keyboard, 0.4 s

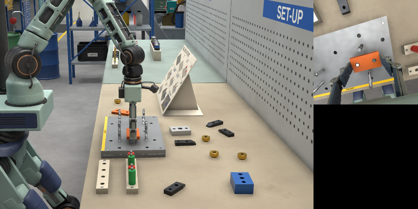R -83 559 1503, 0 100 1, 7 1 -100, 87. Base. Camera 630, 0 29 96, 100 -1 0

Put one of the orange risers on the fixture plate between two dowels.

> f9 x11
